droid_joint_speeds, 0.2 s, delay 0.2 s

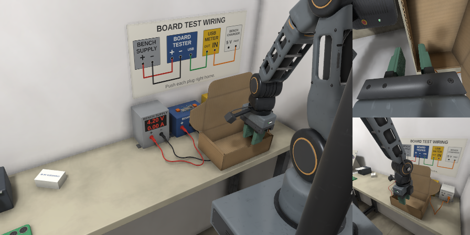R joints 13 8 142 3 25 -111, 348 -63 105, 8 0 -100, 99 9 8, 30. Torso joints 517. Base. Camera -222 485 623, 77 -37 -51, -43 -90 0

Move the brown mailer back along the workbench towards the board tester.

[0.04, -0.44, -0.28, -0.10, 0.85, 0.06, 0.36, 0.000, 0.000, 0.000, 0.00]
